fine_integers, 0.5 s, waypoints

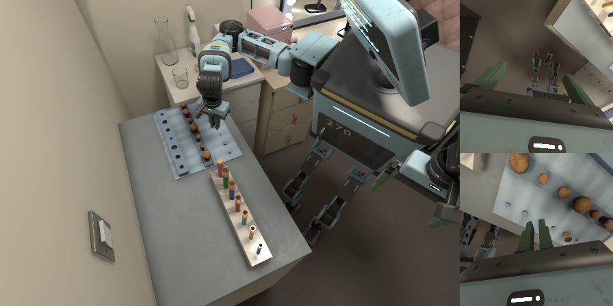R 345 -426 113, 0 0 -100, 33 -94 0, 11. L 362 180 342, 0 0 -100, 0 -100 0, 110. Base. Camera 758 58 818, -41 -40 -82, -69 73 -1
34527,-42595,11264,-30936,-5318,65,1095,36201,17979,34241,31406,11,-29,11000,0,0,0

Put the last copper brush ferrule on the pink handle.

26479,-53801,5858,-30944,-5316,65,4095,36212,17985,34209,31413,12,-32,11000,-14,-5,-1
